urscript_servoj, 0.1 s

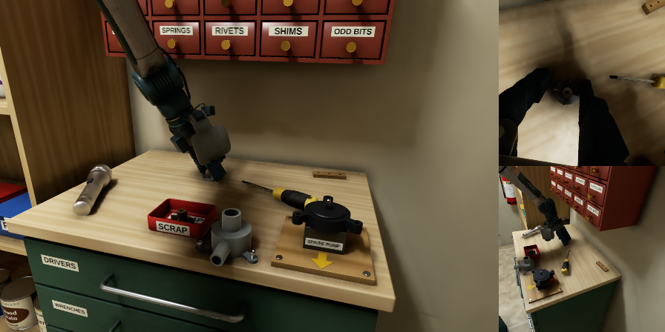R joints 19 62 75 -47 31 -99, 704 -329 18, 18 -46 -87, -89 -46 6, 52. Torso joints 327. Camera 15 -307 284, 93 -13 -34, -13 -99 3
servoj([0.3270, 1.0812, 1.3113, -0.8246, 0.5490, -1.7192])
rq_move(107)
set_torso([0.327])

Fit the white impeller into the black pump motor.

servoj([0.3247, 1.0859, 1.3041, -0.8237, 0.5502, -1.7194])
